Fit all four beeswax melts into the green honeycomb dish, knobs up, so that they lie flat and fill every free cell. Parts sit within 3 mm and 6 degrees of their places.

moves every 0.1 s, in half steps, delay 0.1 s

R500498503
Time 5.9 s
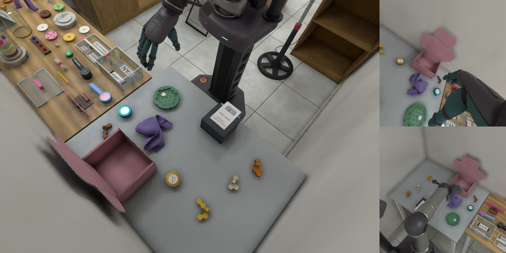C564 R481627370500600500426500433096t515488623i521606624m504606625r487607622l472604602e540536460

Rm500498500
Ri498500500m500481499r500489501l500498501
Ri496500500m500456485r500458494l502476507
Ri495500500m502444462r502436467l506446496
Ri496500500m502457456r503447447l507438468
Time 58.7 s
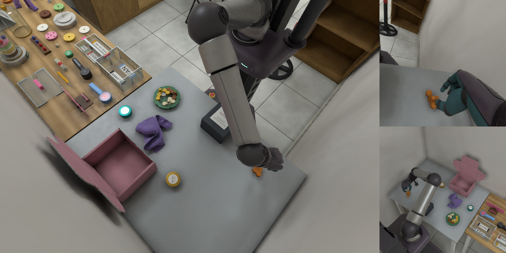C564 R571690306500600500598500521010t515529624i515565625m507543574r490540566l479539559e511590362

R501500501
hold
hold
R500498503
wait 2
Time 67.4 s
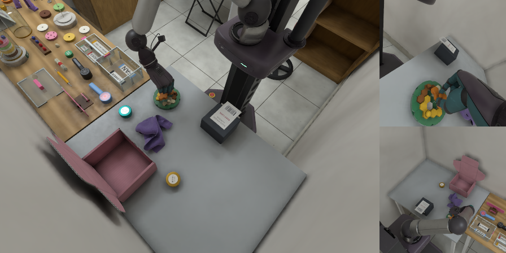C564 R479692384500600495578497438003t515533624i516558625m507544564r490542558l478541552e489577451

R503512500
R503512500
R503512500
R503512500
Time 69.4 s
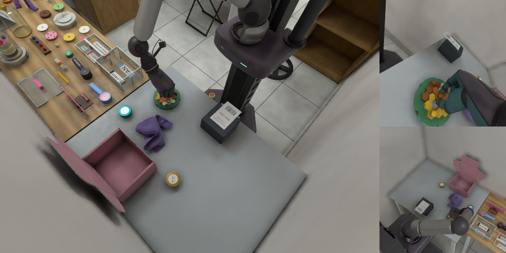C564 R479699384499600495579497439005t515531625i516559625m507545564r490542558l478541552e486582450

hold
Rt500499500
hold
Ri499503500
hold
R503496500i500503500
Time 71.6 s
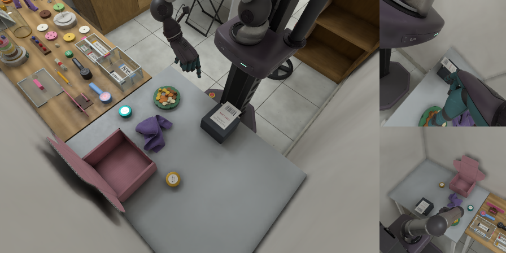C564 R501669396497600496579500439071t515488623i515606624m506543574r490540566l479539560e518553457

hold
hold
hold
hold
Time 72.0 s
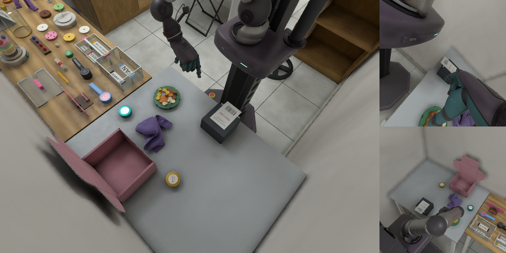C564 R501669396497600496579500439071t515488623i515606624m506543575r490540566l479539560e518553457

hold
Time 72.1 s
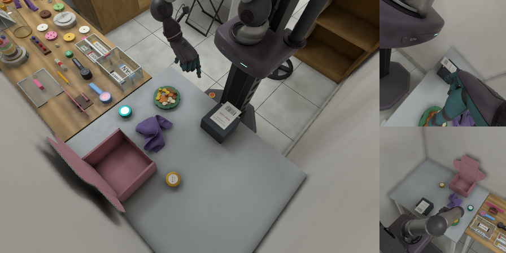C564 R501669396497600496579500439071t515488623i515606624m506543575r490540566l479539560e518553457

hold
hold
hold
hold
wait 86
done
